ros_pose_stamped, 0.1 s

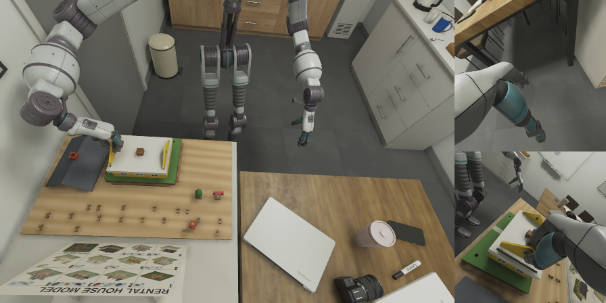R 437 -556 903, 7 5 -100, 19 98 6, 0, tips 22 47 153, 34 68 154, 10 68 154. L 304 390 621, -14 -9 -99, -99 -3 15, 119, tips 22 14 152, 30 -130 154, 6 -130 154. Base. Camera 964 -267 1661, -49 17 -85, 20 98 8
right_pose: {position: {x: 0.4375, y: -0.5560, z: 0.9026}, orientation: {x: 0.096, y: 0.995, z: 0.026, w: 0.032}}
right_gripper: {position: 0.0000}
right_thumb: {thumb_x: 0.0218, thumb_y: 0.0474, thumb_z: 0.1528}
right_index: {index_x: 0.0336, index_y: 0.0679, index_z: 0.1545}
right_middle: {middle_x: 0.0096, middle_y: 0.0676, middle_z: 0.1542}
left_pose: {position: {x: 0.3039, y: 0.3904, z: 0.6205}, orientation: {x: 0.717, y: -0.692, z: -0.020, w: 0.082}}
left_gripper: {position: 0.1190}
left_thumb: {thumb_x: 0.0215, thumb_y: 0.0136, thumb_z: 0.1519}
left_index: {index_x: 0.0299, index_y: -0.1296, index_z: 0.1536}
left_middle: {middle_x: 0.0058, middle_y: -0.1301, middle_z: 0.1545}
base: {forward: 0.0000, left: 0.0000, turn_left: 0.000}

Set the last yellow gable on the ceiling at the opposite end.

right_pose: {position: {x: 0.4377, y: -0.5650, z: 0.8999}, orientation: {x: 0.096, y: 0.994, z: 0.035, w: 0.033}}
right_gripper: {position: 0.0002}
right_thumb: {thumb_x: 0.0247, thumb_y: 0.0735, thumb_z: 0.1422}
right_index: {index_x: 0.0309, index_y: 0.0553, index_z: 0.1495}
right_middle: {middle_x: 0.0079, middle_y: 0.0551, middle_z: 0.1474}
